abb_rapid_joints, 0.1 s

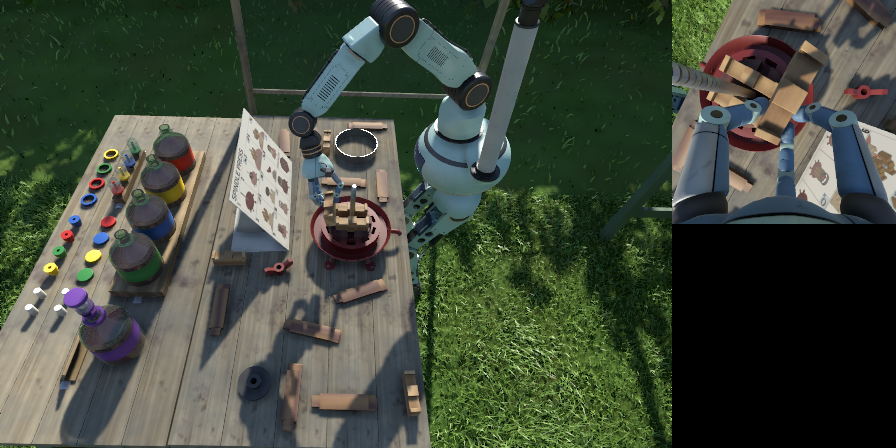R joints -23 38 96 35 53 -1, 409 313 195, -28 41 -87, 96 6 -29, 24, tips 0 -27 146, 12 12 143, -11 12 143. Torso joints 300. Base. Camera 387 1150 1165, -1 -61 -79, -100 -2 3
MoveAbsJ [-23.0,38.3,95.6,34.8,52.6,-1.1], vmax, fine, tool0;
g_MoveTo 24.0;
Set_thumb [0.0,-27.2,146.4];
Set_index [11.7,11.7,142.6];
Set_middle [-11.4,11.6,142.8];
Set_torso [299.6];
Set_base [0.0,0.0,0.0];

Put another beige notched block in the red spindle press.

MoveAbsJ [-22.7,33.8,103.9,33.2,47.0,-2.2], vmax, fine, tool0;
g_MoveTo 9.4;
Set_thumb [0.0,-14.2,142.2];
Set_index [7.8,4.7,140.5];
Set_middle [-7.4,4.6,140.6];
Set_base [0.0,0.1,0.0];
